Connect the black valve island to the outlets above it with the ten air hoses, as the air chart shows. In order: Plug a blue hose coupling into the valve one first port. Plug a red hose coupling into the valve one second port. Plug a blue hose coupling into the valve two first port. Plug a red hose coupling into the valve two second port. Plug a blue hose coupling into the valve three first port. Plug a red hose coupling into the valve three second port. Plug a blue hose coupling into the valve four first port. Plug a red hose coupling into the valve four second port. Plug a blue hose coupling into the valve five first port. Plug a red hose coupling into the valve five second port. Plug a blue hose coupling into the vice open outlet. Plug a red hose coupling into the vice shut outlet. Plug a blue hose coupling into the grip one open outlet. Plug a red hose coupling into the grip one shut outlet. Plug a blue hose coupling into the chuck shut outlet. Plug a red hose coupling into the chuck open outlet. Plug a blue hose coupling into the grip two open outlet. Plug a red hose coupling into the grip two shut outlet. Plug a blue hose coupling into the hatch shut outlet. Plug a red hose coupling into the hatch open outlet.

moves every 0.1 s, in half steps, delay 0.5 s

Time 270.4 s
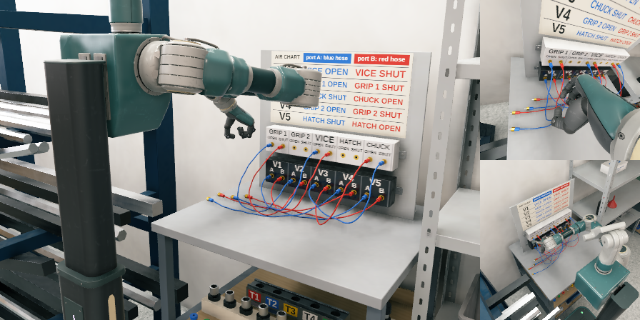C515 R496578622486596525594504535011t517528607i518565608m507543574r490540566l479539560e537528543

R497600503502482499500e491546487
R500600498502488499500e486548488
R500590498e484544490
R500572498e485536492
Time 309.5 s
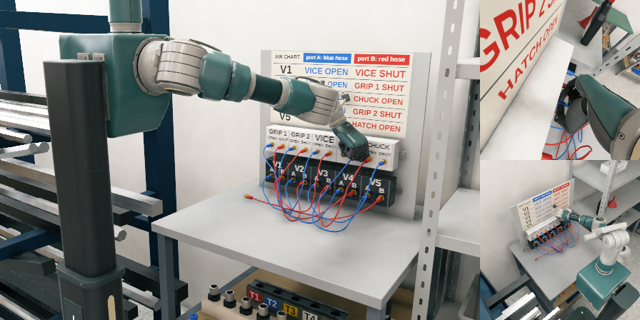C515 R592591603507595529575514435000t515536606i519556609m506545563r490543556l478542551e545535526

R489496493t500497500i499501499
R489498493t501493501i499508498m500499504r500498503l500498503
R489496493t502495501i499508498m500499506r500497504
R485480492t502497500m500500507r500498507l501498506e506488491
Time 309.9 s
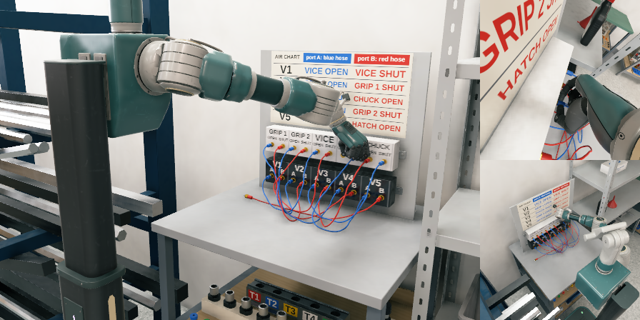C515 R592590603507595529575514436001t515535606i519558610m506545563r490543556l478542551e545535525

R477462492i500501500m500500506l501500504e509480488
R457448497500498500500i500499501m500500505r500500504l501500502
R434444508500496500500i500498500m500500504r500500502l500500502
R418446520500488498500m500500502r500500502
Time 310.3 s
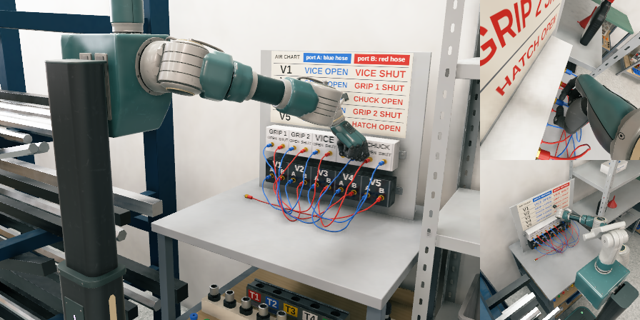C515 R591590602507595529575514436007t515531606i518562609m506544563r490543557l478541551e546535523

R409456533500478498500i500499500r500500502l500500502
R406468538500472498500e496492517
R405476542500470498500e493488527
R406482546500470498500l501499501
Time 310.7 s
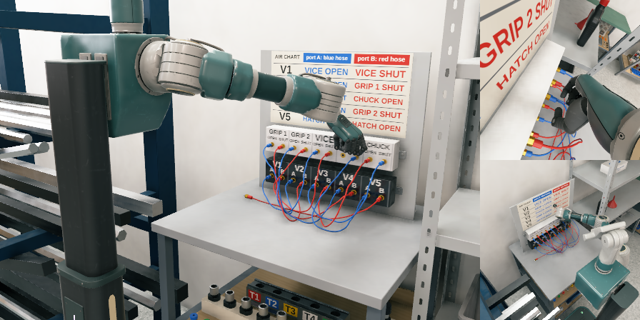C515 R585583601507595530576514436012t517528606i517567608m506544572r490540564l479540557e548532521

R405486548500470498500
R405492550500468498500
R405496550500466498500
R407500550501466496500e477502542
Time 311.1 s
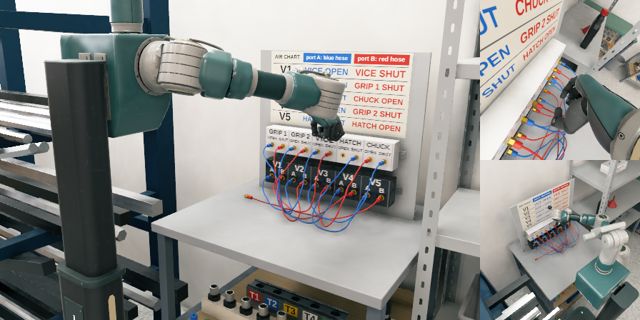C515 R567574607505595531584513448012t517528606i517566608m506544574r490540566l478540559e548530522

R408504553501466496500e475500543
R408508553501464496500e472500544
R410512553501464496500e471504542
R412516554501464496500e466508543
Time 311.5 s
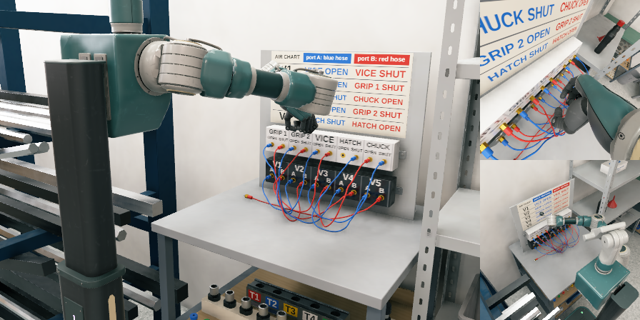C515 R547571617499595532594511469011t517528606i517566608m506544574r490540566l479539560e545529530

R411522556500464498500e465510541
R414530554502464499500e460512543
R418538553503466497500e459516539
R425548553503466497500e458522535
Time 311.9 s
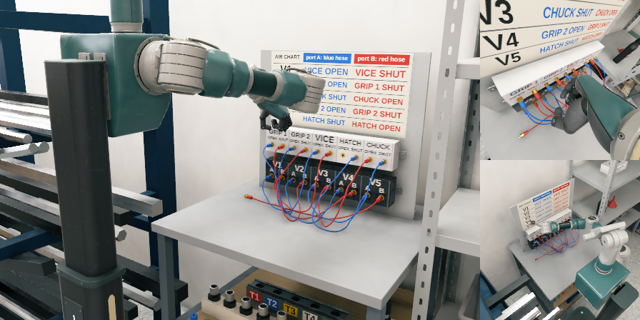C515 R527572629494595531599509494011t517528606i517566608m506544574r490540566l479539560e539530540

R434560549503466497500e460526529
R453578540501466496500
R474590528501468496500
R491600512502470499500
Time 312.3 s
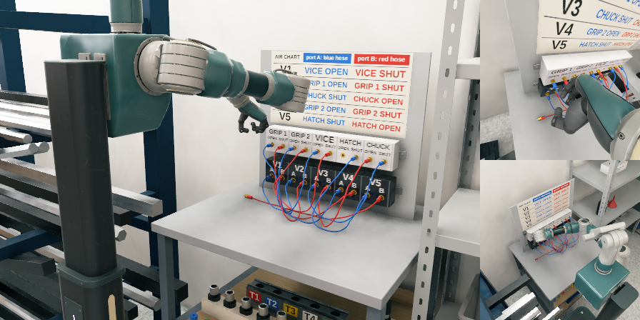C515 R508577641488595529598506521011t517528606i517566608m506544574r490540566l479539560e531531550

R503604497502470499500e499542481
R523598481502472499500e514532470
R541586467502474499500
R562560452500480498500
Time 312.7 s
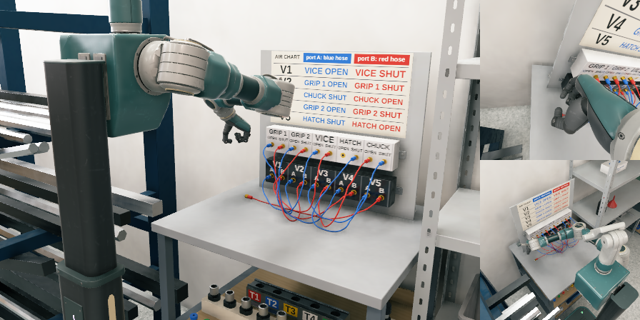C515 R495590652483595525589503545011t517528606i517566608m506544574r490540566l479539560e522537556

R573536442500488498500
R570516446e549496444
R555508456500498500500
R529500476
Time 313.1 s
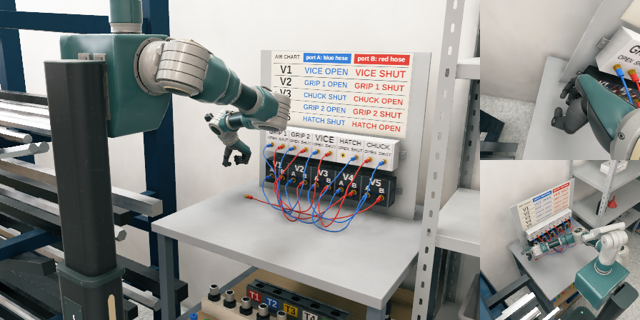C515 R495612653480595522577502564011t517528606i517566608m506544574r490540566l479539560e521545553

hold
hold
hold
hold
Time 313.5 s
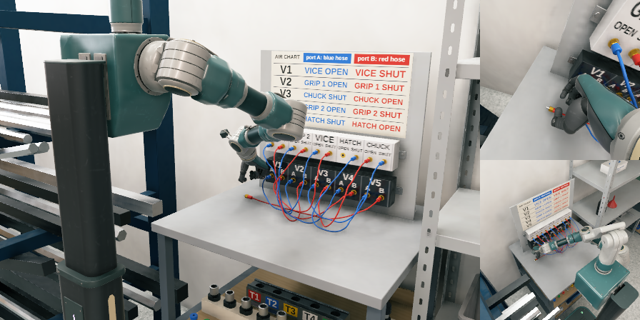C515 R509621642479596520570500572011t517528606i517566608m506544574r490540566l479539560e531548541

hold
hold
R493524504
R487548509
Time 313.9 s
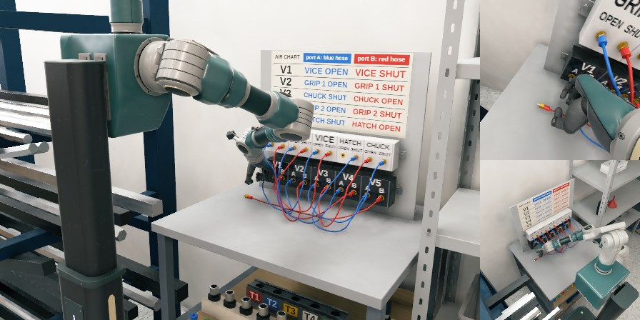C515 R513621639479596520569500572011t517528606i517566608m506544574r490540566l479539560e534547538

R484554513
R487548511502498500500
R490540508m500500501e476518514
R493532504500500498500
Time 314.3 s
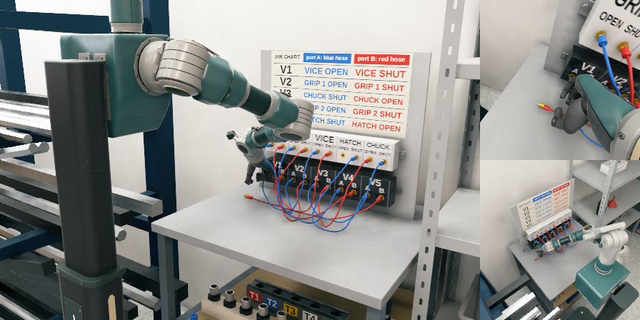C515 R513621639479596520569500572011t517528606i517566608m506544574r490540566l479539560e534547538

R493522502
R494518500
R496514501
R496510499
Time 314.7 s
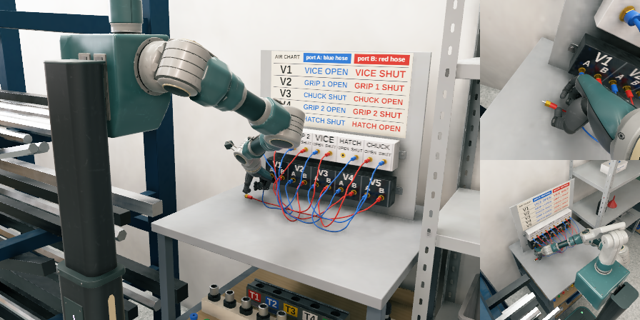C515 R511632642478595520569500573011t517528606i517566608m506544574r490540566l479539560e528553540

R498506500
Rt501500501
hold
hold
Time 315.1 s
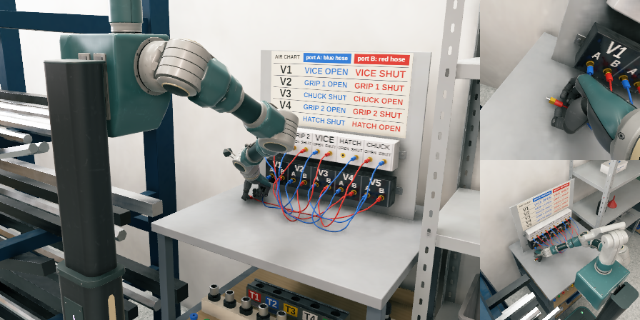C515 R510638642479596520569500573011t517528606i517566608m506543575r490540566l479539560e524556542

R499504498t500505500i500495500
hold
Ri501495500
Ri501495500
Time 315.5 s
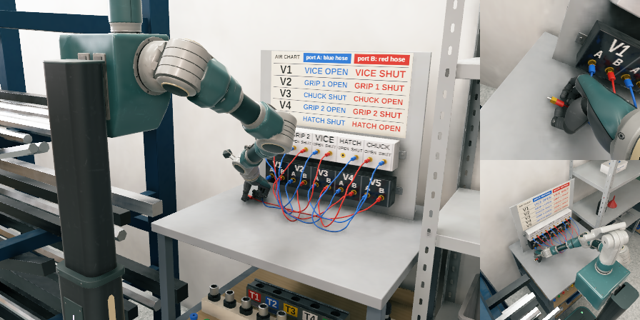C515 R510638643479596520569500573011t517528606i517565608m506543575r490540566l479539560e524556543

Rt500501501
Rt500502501i500496501
Rt500501500i500498499m500500499
Rt500505498i501494497m500500497r500500497l500501498
Rt501510495i502490494l500500497
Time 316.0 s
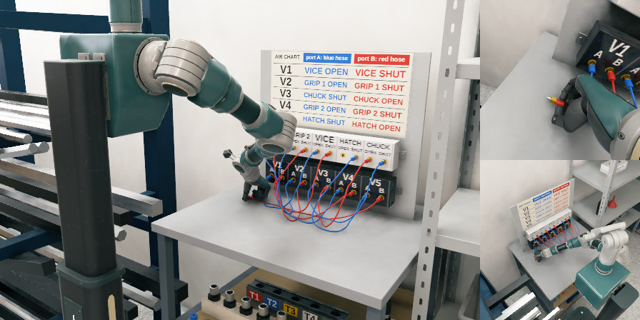C515 R510639643479596520569500573004t518533606i518561607m506543575r490540566l479539560e524556542

Rt501510495i502489495m500500497r500500497l501500497
Rt501510495m500500497r500500497l501500497
Rm500500497r500500497
Rm500500497r500500497l500500498
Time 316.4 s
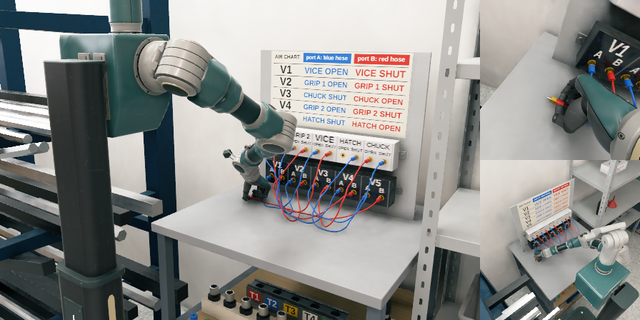C515 R510638643479596521569500573002t518534606i518558608m506543574r490540566l479539560e524556542

Rt501510496i501490495m500500497r500500497l500500498
hold
R499494498t501513494i502488493m500500497r500501497l500501498
R499478498i503487493m500500497
